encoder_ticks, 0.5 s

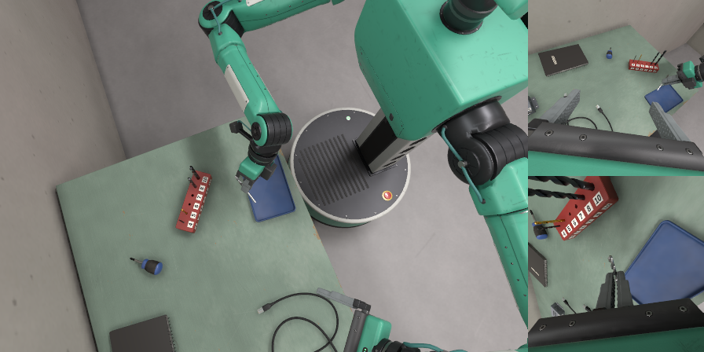R joints 68 16 -77 113 -134 87 -34, 530 80 936, 43 28 -86, -72 -47 -51, 5. L joints 10 80 17 115 -73 70 -15, 523 415 1163, 56 -53 -64, -67 -74 2, 110. Torso joints 619. Camera 572 282 1820, -10 -23 -97, -93 37 1
2818,2232,1170,3333,523,3034,1663,5,2163,2964,2237,3362,1219,2839,1878,110,619

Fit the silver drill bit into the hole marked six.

2972,2170,993,3264,380,3082,1409,0,2163,2963,2238,3362,1219,2840,1878,110,619
